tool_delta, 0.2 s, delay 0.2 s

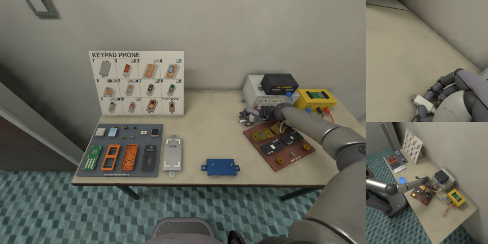R 296 587 452, -32 94 -9, -27 0 96, 2, tips 15 28 90, 15 48 92, 5 37 55, -8 34 50. Base. Camera 586, 0 79 61, 100 0 0

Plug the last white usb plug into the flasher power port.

R509496472497501508498t501517489i504483488m500501498r500501498
